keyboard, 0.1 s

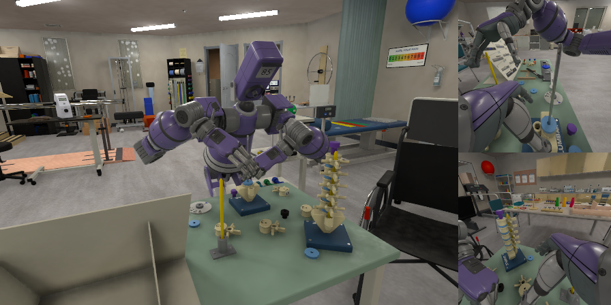R 39 242 708, 50 82 28, 50 0 -87, 96, tips 15 -12 123, 21 106 124, 4 106 125, -13 107 122. L 85 335 845, -34 85 40, 77 1 64, 57, tips 17 1 124, 14 -99 125, 6 -43 74, -10 -41 66. Base. Camera 473, -1 28 96, 100 2 0

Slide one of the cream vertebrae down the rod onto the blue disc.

L> z14 thumb -2 1 0 index 0 -2 -1
